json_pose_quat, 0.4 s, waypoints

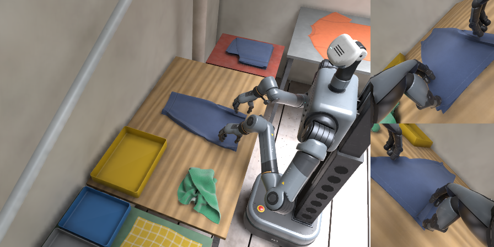R 418 -92 57, 0 -1 -100, 97 23 0, 47, tips 17 15 124, 26 79 125, 6 79 124, -15 79 121. L 421 126 57, 1 2 -100, -99 13 -1, 46, tips 17 -16 123, 26 -79 125, 6 -78 124, -15 -78 121. Base. Camera 263 1069 1234, 26 -60 -75, -92 -40 0
{"right": {"position": [0.418, -0.092, 0.057], "rotation": [0.001, 0.621, 0.784, -0.003], "gripper": 0.047, "thumb": [0.017, 0.015, 0.124], "index": [0.026, 0.079, 0.125], "middle": [0.006, 0.079, 0.124], "ring": [-0.015, 0.079, 0.121]}, "left": {"position": [0.421, 0.126, 0.057], "rotation": [0.011, -0.660, 0.751, 0.002], "gripper": 0.046, "thumb": [0.017, -0.016, 0.123], "index": [0.026, -0.079, 0.125], "middle": [0.006, -0.078, 0.124], "ring": [-0.015, -0.078, 0.121]}, "base": [0.000, 0.000, 0.000]}

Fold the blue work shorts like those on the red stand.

{"right": {"position": [0.414, -0.084, 0.055], "rotation": [0.003, 0.617, 0.787, 0.000], "gripper": 0.038, "thumb": [0.017, 0.022, 0.123], "index": [0.026, 0.075, 0.125], "middle": [0.006, 0.076, 0.124], "ring": [-0.015, 0.075, 0.121]}, "left": {"position": [0.412, 0.122, 0.054], "rotation": [0.010, -0.660, 0.751, -0.002], "gripper": 0.037, "thumb": [0.017, -0.023, 0.122], "index": [0.026, -0.074, 0.124], "middle": [0.006, -0.075, 0.124], "ring": [-0.015, -0.074, 0.121]}}
